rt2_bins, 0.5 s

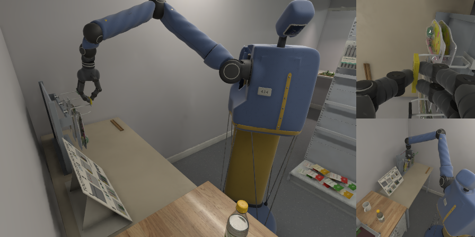R 366 -993 1209, -7 -21 -97, 81 -58 7, 2, tips 0 -13 177, 15 11 178, -15 11 178. Base. Camera 1246 -245 1582, -87 -23 -43, -26 96 2

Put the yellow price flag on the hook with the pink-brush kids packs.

0 127 127 118 128 128 128 255 128 128 128 128 128 128 128 128 128 128 128 128
